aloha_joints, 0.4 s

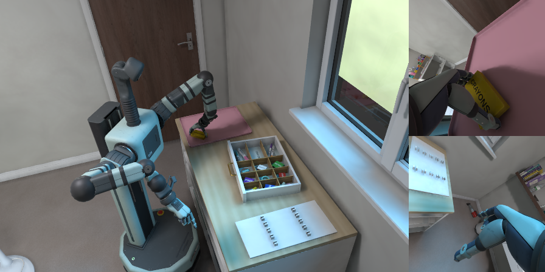R joints 160 64 38 129 72 7 -20, 440 -332 992, 1 0 -100, 97 -25 1, 61, tips 13 -11 103, 12 90 104, 5 37 62, -8 34 55. L joints 127 39 -30 119 28 -18 117, 147 495 757, 0 0 -100, 98 -18 0, 81, tips 13 15 100, 18 -95 101, 4 -93 103, -11 -94 100. Torso joints 670. Base. Camera 886 -1030 2025, -33 72 -60, 93 36 -9
[2.222, 0.675, -0.530, 2.077, 0.486, -0.311, 2.044, 1.00, 0.013, 0.015, 0.100, 0.018, -0.095, 0.101, 0.004, -0.093, 0.103, -0.011, -0.094, 0.100, 2.787, 1.110, 0.661, 2.246, 1.249, 0.116, -0.345, 0.76, 0.013, -0.011, 0.103, 0.012, 0.090, 0.104, 0.005, 0.037, 0.062, -0.008, 0.034, 0.055, 0.670, 0.000, 0.000, 0.000]

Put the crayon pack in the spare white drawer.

[2.285, 0.647, -0.570, 2.109, 0.491, -0.333, 2.030, 1.00, 0.013, 0.007, 0.103, 0.017, -0.089, 0.103, 0.004, -0.088, 0.104, -0.010, -0.092, 0.101, 2.788, 1.112, 0.660, 2.246, 1.250, 0.116, -0.346, 0.76, 0.013, -0.010, 0.103, 0.013, 0.089, 0.104, 0.005, 0.037, 0.062, -0.008, 0.034, 0.055, 0.670, 0.000, 0.000, 0.000]
